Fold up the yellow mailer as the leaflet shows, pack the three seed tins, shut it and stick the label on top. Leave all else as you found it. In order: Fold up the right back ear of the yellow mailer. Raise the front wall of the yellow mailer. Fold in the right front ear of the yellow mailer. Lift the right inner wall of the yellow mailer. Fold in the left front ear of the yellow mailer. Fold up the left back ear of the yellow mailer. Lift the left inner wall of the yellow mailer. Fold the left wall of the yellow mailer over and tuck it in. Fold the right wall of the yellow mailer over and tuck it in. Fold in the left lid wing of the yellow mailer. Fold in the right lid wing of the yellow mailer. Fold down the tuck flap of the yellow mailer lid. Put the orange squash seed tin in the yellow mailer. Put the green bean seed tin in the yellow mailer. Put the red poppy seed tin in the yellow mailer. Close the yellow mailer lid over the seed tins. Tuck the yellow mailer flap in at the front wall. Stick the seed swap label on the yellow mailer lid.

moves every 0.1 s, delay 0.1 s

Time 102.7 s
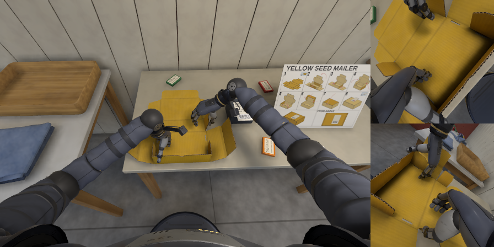C554 R522653362500600494400500499042t516521624i521579625m504578625r488580622l473576609e583603299 L477661328489587453480452415096t516509624i521394624m504396625r487393621l472397603e416616280 E500555

R507500523496500500500t498497500i500488500m500489500r500488500l500495500 L498510498
R505501517496499499500t500494500i500495500m500494500r500494500l500496500 Lt499499500m500479495
R503503510497500499500t500494500i500495500m500497500r500495500 Lt499500499
R502504504497500500500t501512498i500497499m500498499 Lm500479495
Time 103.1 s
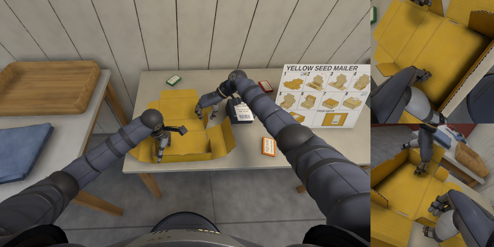C555 R524653370500599488400500499032t515520625i521567625m504566626r488568622l472568609e575597306 L477661328489588453480452415096t516508624i521394624m504395625r487393621l472397603e415616280 E500555

R502505502497500500500t500503500i500498500m500499500
R502505503498500500500t500505500 Lt499499500
R502505503498500500500t500504500i500498500m500499500 Lt499499500
R501504502497500499500t501520494i500490497m500495498 Lm500478495
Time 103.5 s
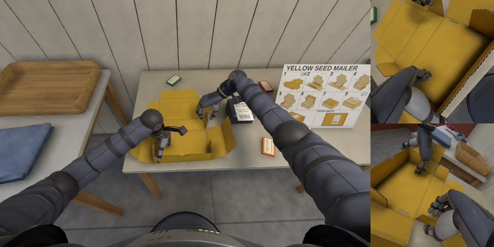C554 R526654370500599484400500499024t515526624i521565625m504565626r488566622l472567609e572595308 L477661328489588453480452415096t516508623i521394624m504395625r487393621l472397603e415616280 E500555

R501503502t500502500i500499500m500499500
Rt499496501i500503501m500502500
Rm500503501
hold
